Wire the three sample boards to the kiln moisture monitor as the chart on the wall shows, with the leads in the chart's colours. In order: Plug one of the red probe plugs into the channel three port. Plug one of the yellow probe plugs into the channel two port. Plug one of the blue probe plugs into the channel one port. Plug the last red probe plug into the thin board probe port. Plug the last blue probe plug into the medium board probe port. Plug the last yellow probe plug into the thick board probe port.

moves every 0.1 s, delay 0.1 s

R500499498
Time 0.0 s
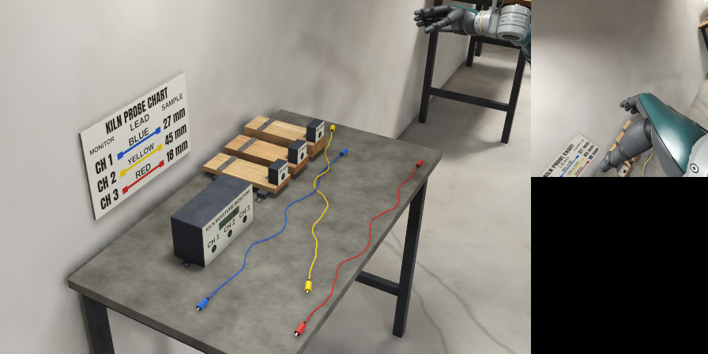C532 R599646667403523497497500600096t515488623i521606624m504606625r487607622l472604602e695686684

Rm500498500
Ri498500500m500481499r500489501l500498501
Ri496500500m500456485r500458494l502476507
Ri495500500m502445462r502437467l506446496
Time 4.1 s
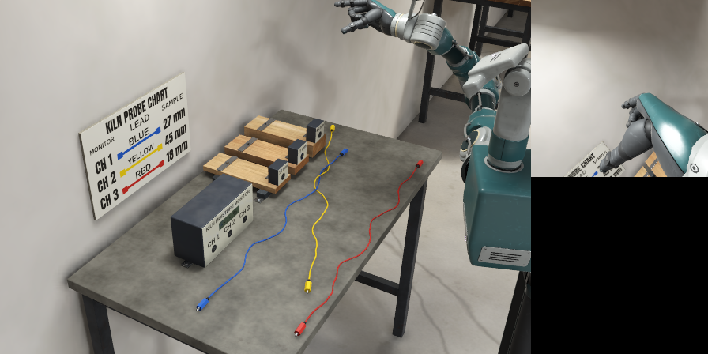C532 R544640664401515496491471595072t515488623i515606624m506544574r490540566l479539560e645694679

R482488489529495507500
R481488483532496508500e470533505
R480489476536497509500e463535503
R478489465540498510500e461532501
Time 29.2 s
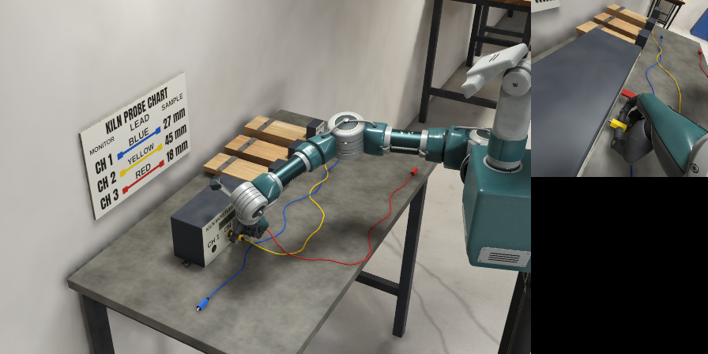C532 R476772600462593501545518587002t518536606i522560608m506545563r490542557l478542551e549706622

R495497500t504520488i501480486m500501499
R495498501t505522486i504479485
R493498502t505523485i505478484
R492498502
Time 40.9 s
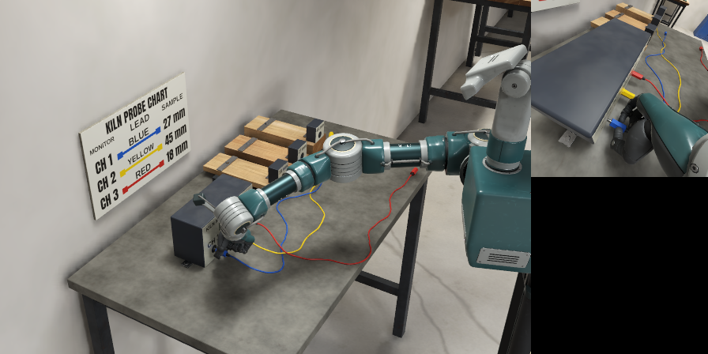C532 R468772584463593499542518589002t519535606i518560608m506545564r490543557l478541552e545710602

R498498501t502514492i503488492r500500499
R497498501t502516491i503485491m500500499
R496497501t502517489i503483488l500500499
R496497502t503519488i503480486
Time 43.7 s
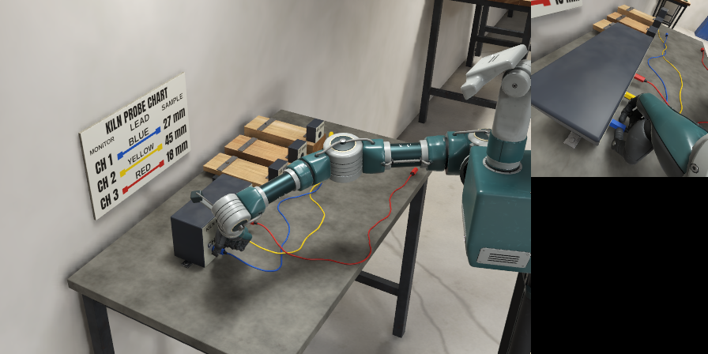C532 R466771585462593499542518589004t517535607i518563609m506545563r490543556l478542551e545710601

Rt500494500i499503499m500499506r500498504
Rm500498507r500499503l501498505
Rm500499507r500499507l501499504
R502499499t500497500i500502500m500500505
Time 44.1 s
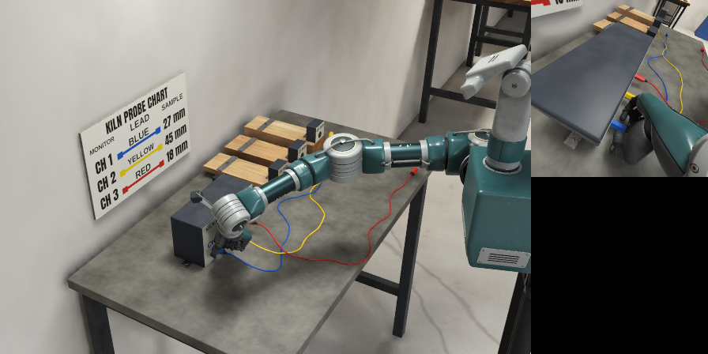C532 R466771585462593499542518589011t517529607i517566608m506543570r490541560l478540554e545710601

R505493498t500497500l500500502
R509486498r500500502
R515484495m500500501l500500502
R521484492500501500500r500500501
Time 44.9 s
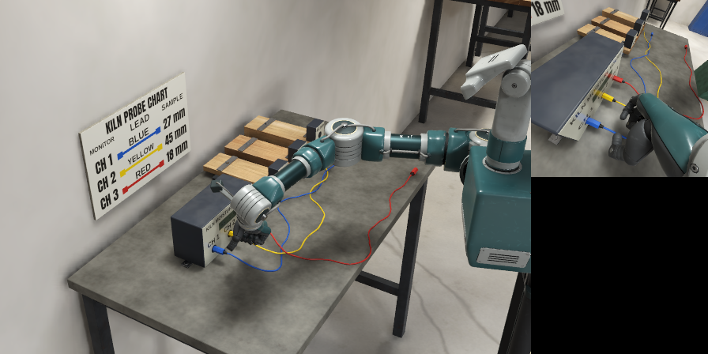C532 R479760579458591502549520585015t517526607i517568608m506543574r490540566l478540559e546704611

R515486490499525511500
R512487490500525511500
R511488491501523510500
R510489492501521509500
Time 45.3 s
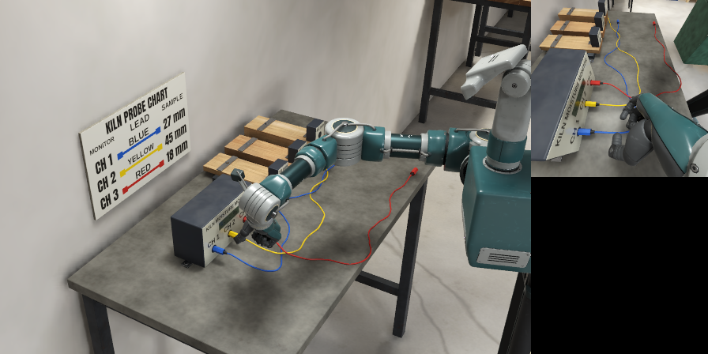C532 R485754576448583518571531563015t517526607i517568608m506543574r490540566l478540559e546703610

R507492495501517507500
R505495496501511505500
R503497498501506503500
Re501461491
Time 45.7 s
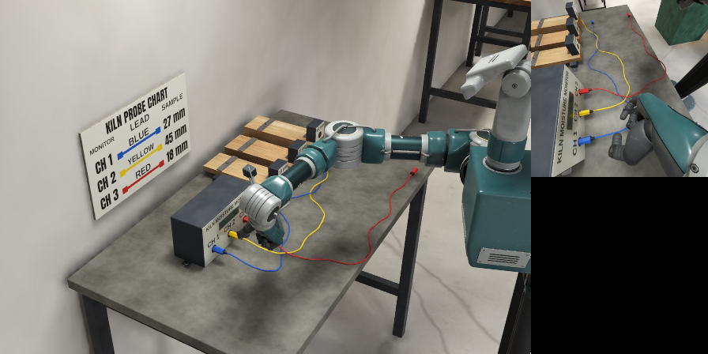C532 R487751575445578531580538547015t517526607i517568608m506543574r490540566l478540559e545703606

R501499499500500500500e502454491
Re501479495
hold
hold
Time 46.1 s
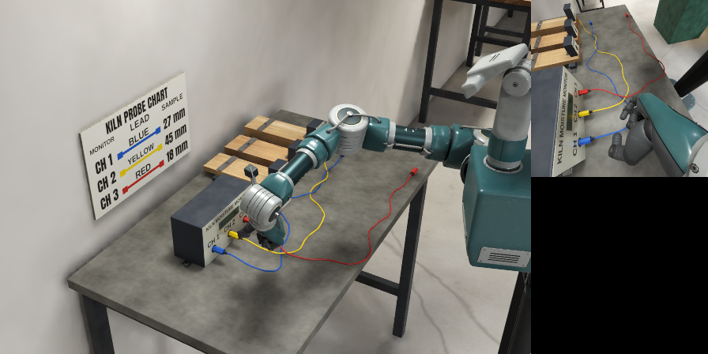C532 R487750574445578531580538547015t517526607i517568608m506543574r490540566l478540559e546691604

hold
hold
B500498496
B499492484
B498484467
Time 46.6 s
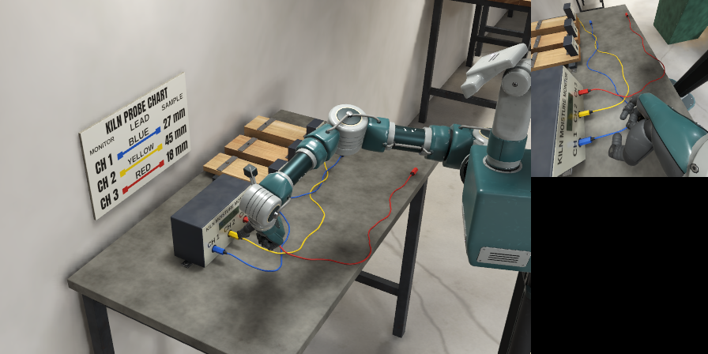C532 R487750575445578531580538547015t517526607i517568608m506543574r490540566l478540559e546692605

B497476450
B497470439
B496467433
B496466432
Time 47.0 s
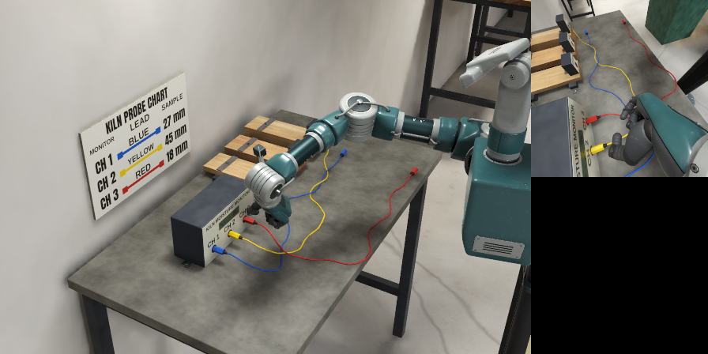C532 R494750603450578538586538536015t517526607i517568608m506543574r490540566l478540559e556692625

B496469436
B497474446
B498481460
B499489476
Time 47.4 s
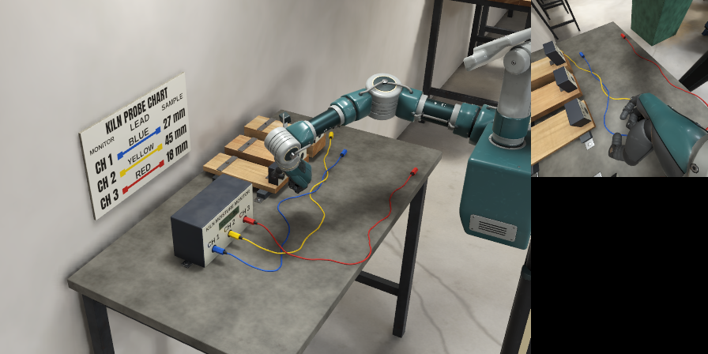C532 R511750643458578547591538519015t517526607i517568608m506543574r490540566l478540559e576692652

hold
hold
hold
hold
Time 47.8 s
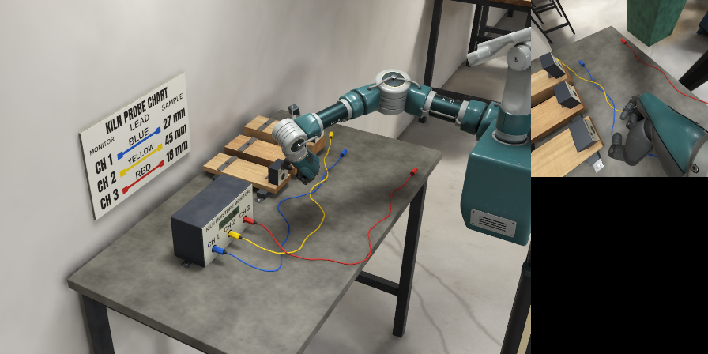C532 R516750650460578549591538515015t517526607i517568608m506543574r490540566l478540559e581692657

hold
hold
hold
hold
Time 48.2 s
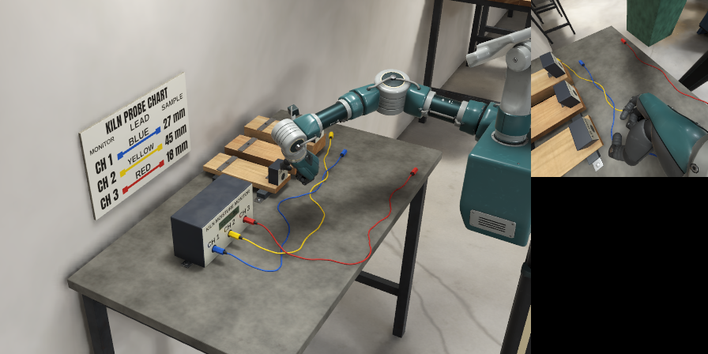C532 R515750650460578549591538515015t517526607i517568608m506543574r490540566l478540559e581692657

R511501502500501500500e504496507
R522502507500503500500e510489515
R534503512500505500500e517490525
R543505514500506500500e522493531
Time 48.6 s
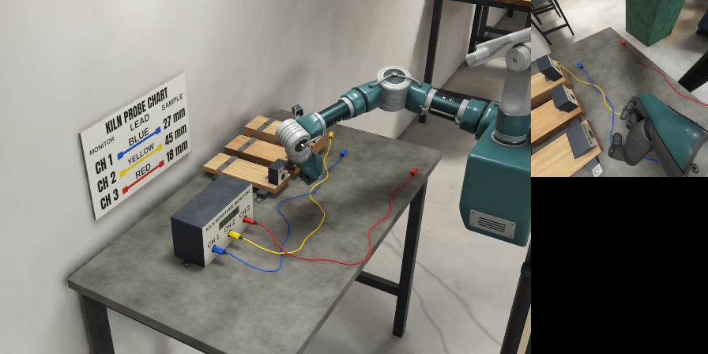C532 R520751652461578550592538513015t517526607i517568608m506543574r490540566l478540559e583689660

R548506516500506499500e525496533
R550506516500507498500e527485528
R550505516499507498500e526476521
R550505516499507498500e527482521
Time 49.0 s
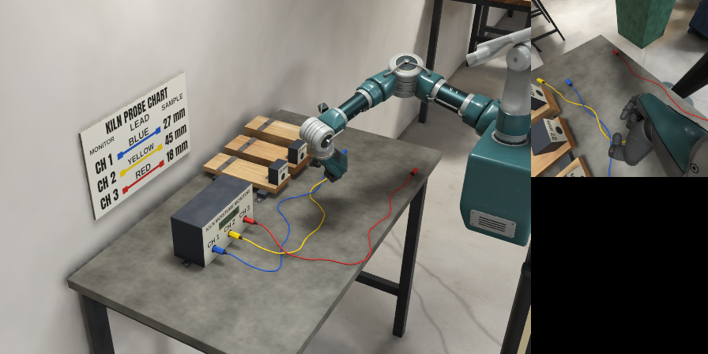C532 R539753659466578553593537505015t517526607i517568608m506543574r490540566l478540559e594685674

R550506516499507497500e529493524
R549506517499507496500e531499525
R549506517498507495500e532501524
R549505517497506494500
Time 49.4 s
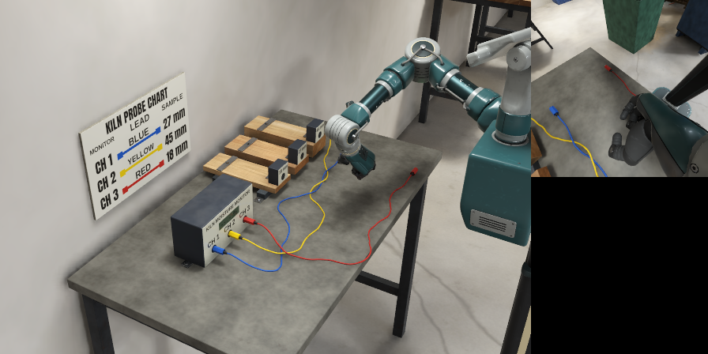C532 R561756667474579555594534496015t517526607i517568608m506543574r490540566l478540559e606679684

R549505517497506493500
R548506517496506491500
R548507517494506489500
R547508516493506488500
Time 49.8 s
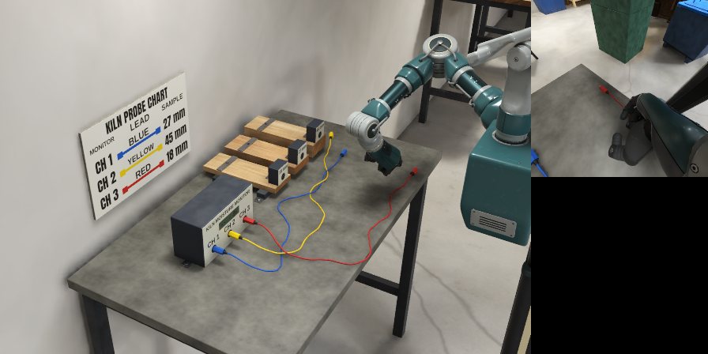C532 R582759675486584552596524486015t517526607i517568608m506543574r490540566l478540559e622681693

R543512515494506489500
R538515513494505490500
R530515510495504492500
R522513507497503495500e514506504
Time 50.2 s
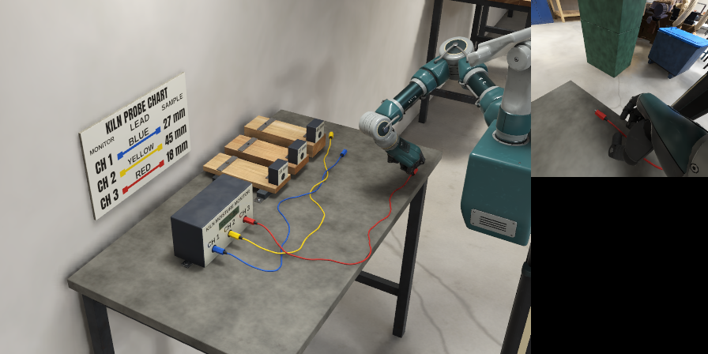C532 R601764682504590544597507477015t517526607i517568608m506543574r490540566l478540559e635686700

R512507503499502497500
R504502500
hold
R500500499500500500500
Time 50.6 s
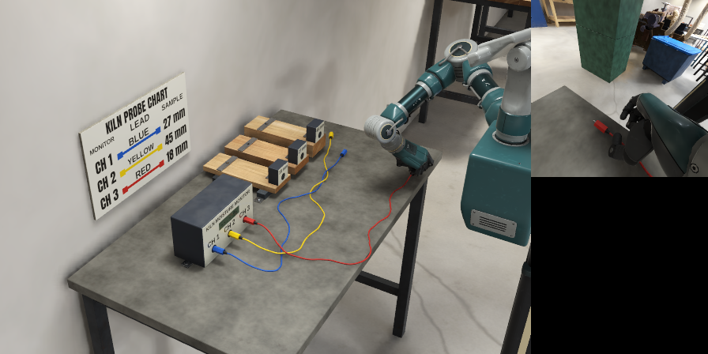C532 R608768684510591541596501474015t517526607i517568608m506543574r490540566l478540559e639687701

R500499499
R500499499
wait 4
R499500499
hold
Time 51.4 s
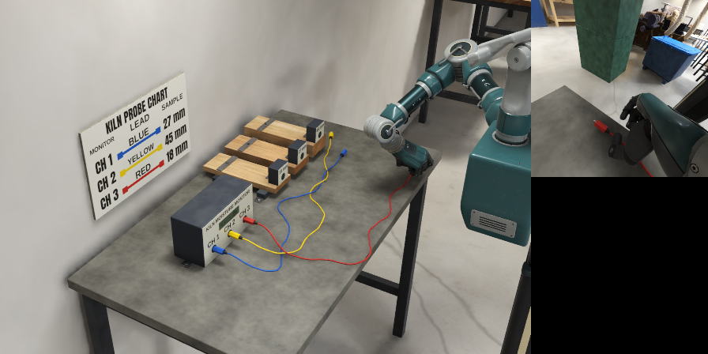C532 R608768684510591541596501474015t517526607i517568608m506543574r490540566l478540559e639687701

hold
hold
R503505504
R505511511
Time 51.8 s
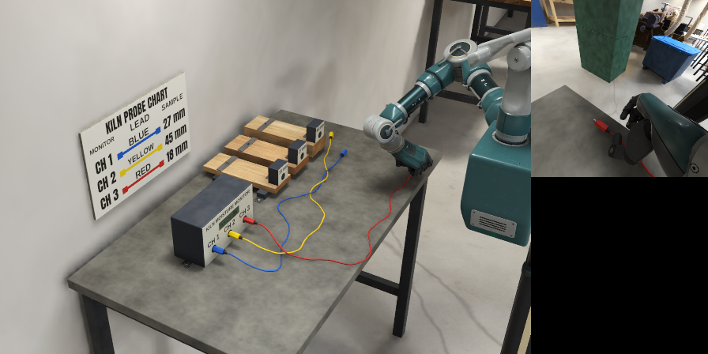C532 R607768684510591541596501474015t517526607i517568608m506543574r490540566l478540559e639688701

R507516516
R507517517
R505516512
R502514505
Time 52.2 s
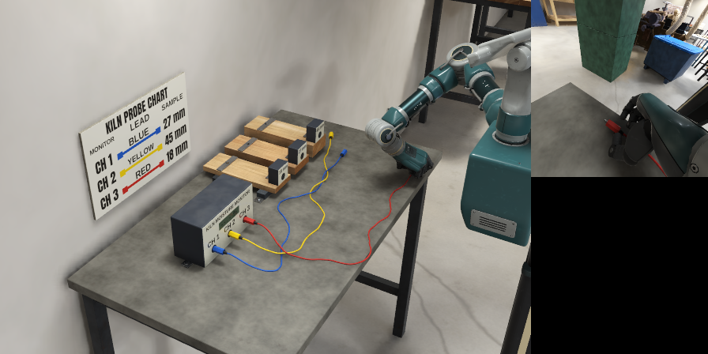C532 R610775692511591541596501473015t517526607i517568608m506543574r490540566l478540559e642691702

R501512501
R500510500
R500506499
hold
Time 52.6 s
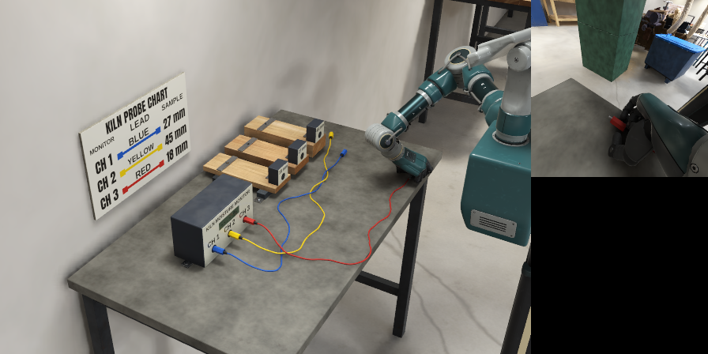C532 R610779693511590541596501474015t517526606i517568608m506543574r490540566l478540559e641693702

Rt500505501i500495501
Rt500510501i501490501
Rt500509497i501492497m500500499r500500499l501500499
Rt501516492i503486492m500500497r500500497l501500498
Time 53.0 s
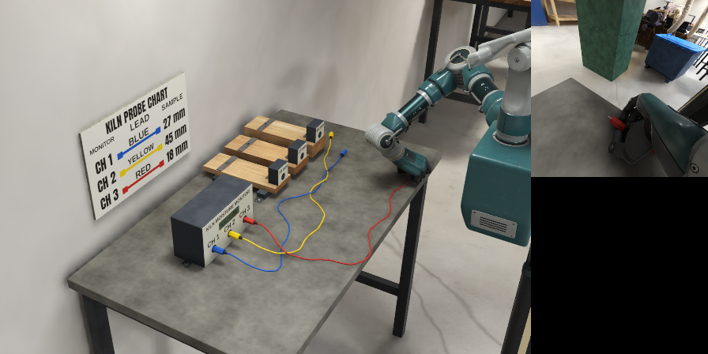C532 R610780692510590541596501474006t519532606i518562608m506543574r490540566l478540559e641693702

Rt502521488i504482488l501500497
Rt502519491i503483491m500500497r500500497
Rt502519491i503482491m500500497r500500497l500500498
Rm500500497l500500498
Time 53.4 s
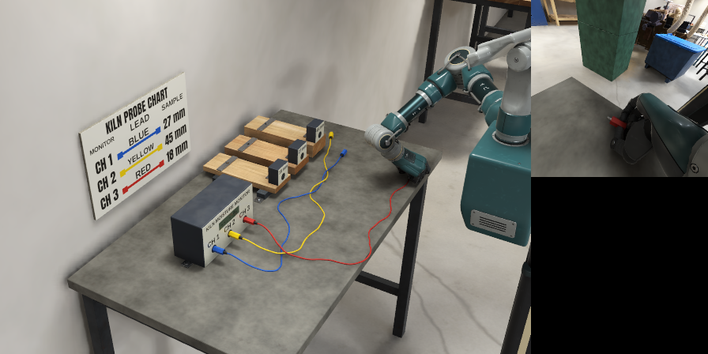C532 R610780693510591541596501474000t518536604i518560605m507543570r490540562l479540556e641694702

Rt502518490m500500497r500500497l500501498
Rt502517490i503484491m500500497l501501498
Rt502516491i503485492m500500497r500501497l500501498
R501499498t502514493i503486493m500500497l500501498
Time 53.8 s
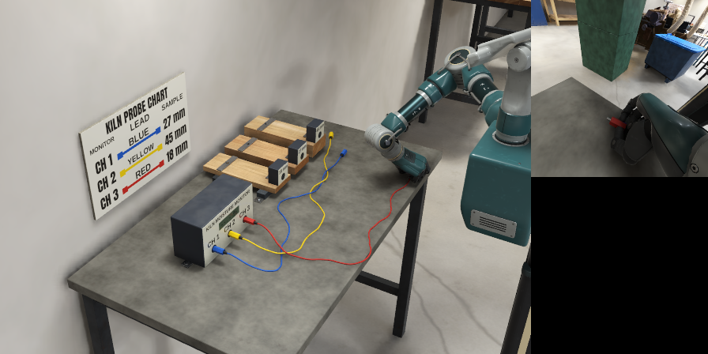C532 R610780693510591541596501474000t518536604i519560606m507543566r491540559l479541553e641693702

R501493498t502513493i502487493m500501498r499501498
R500487498m500501498l500501498
R497484497501498501500t502509495i502491495r499501498
R489486493502495502500t501504498i500495498m500501498r500501498
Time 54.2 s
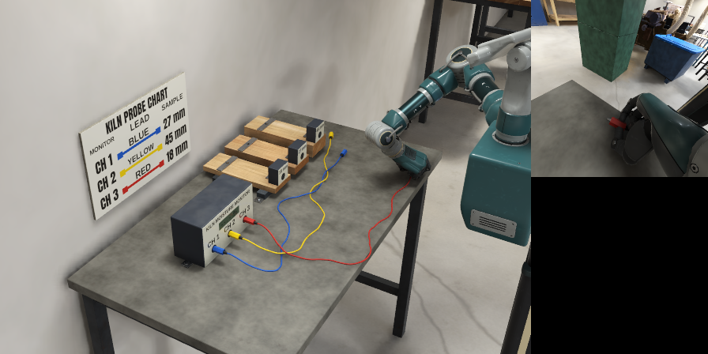C532 R610777692510591541597501474001t518536605i519560606m507544563r490541557l478542551e642692702

R478489487503490503500t501502499i500497499r500501499l500500499
R467491482505486504500t501503498r500502499e469490492
R458492478506482506500t501506498i501495499r500501500e461489488
R454492476505479508500
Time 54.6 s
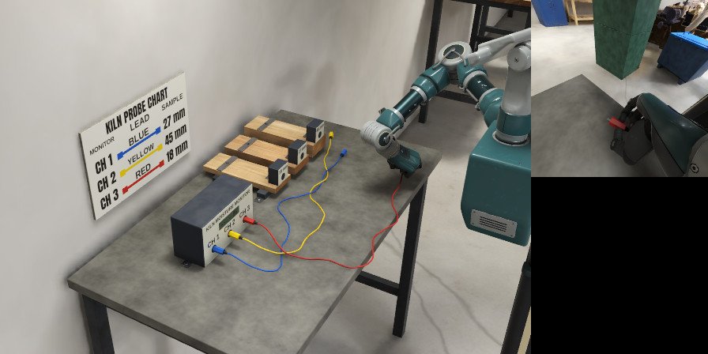C532 R601772688501589546599506487004t518534606i519560606m507545562r490543555l478542550e635689700

R453492475504479509500
R453492476503479509500t501507497m500500501l500500501
R452493476501479508500i500495498
R452494476499478508500
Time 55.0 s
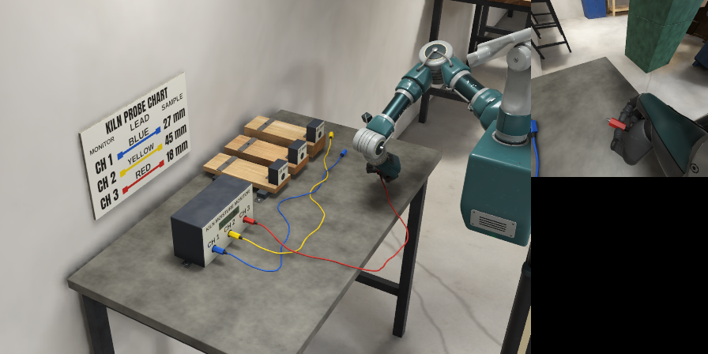C532 R577769677472584547596519522003t518534606i519560607m507545562r490543555l478542550e619686693

R452495477497478508500t501506497e479495486
R452496478496478507500t502507497
R451496478494477505500t502508496i501494497
R451498478493476503500t502509496i502493497
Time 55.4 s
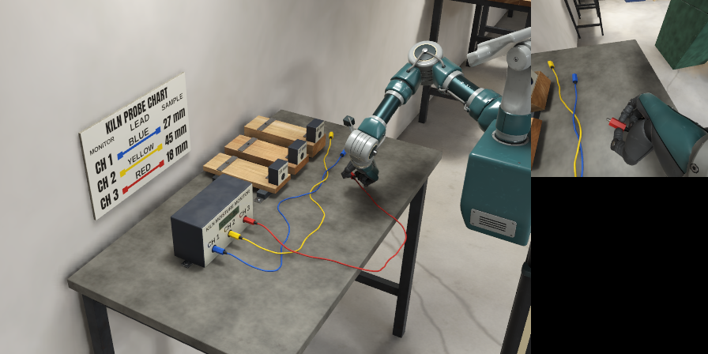C532 R558767668453582533584529547003t518534606i518560607m507545563r490543556l478542551e609684687

R450498478492476503500t502510495i502492496
R450499480492477502500t502511494i502490495
R452499484492479501500t502512494i501489495
R458501492494484501500
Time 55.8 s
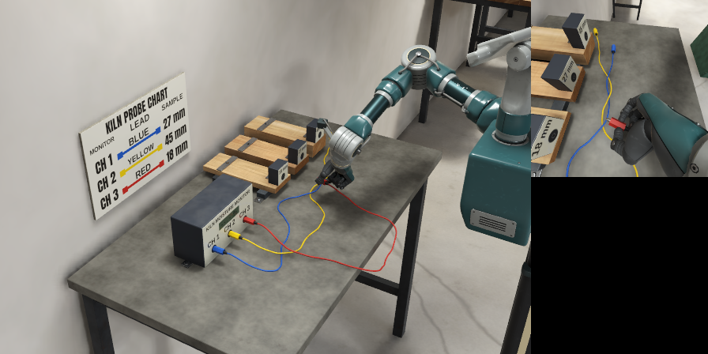C532 R533766657444583503560539570002t518535606i519559607m507545563r490543556l478542551e603685683

R467503501497491501500i501490495e490507493
R479503505e494503495
R491501503499499501500
Rt501509495i501493497
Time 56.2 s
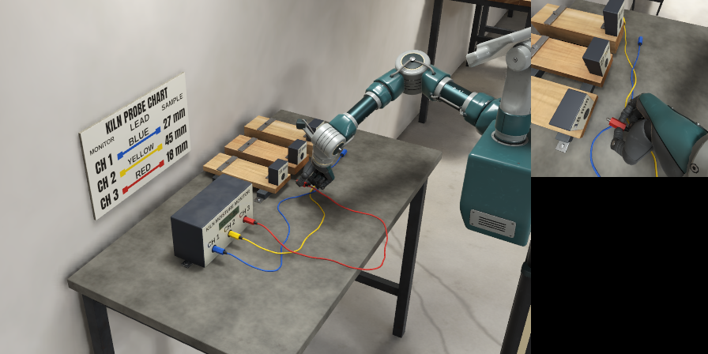C532 R521767657444582492551542575002t518535606i518559607m507545563r490543556l478542551e599687680

Rt501506497i500496498
Rt501504498i500497499
R500500499
Rt501505498
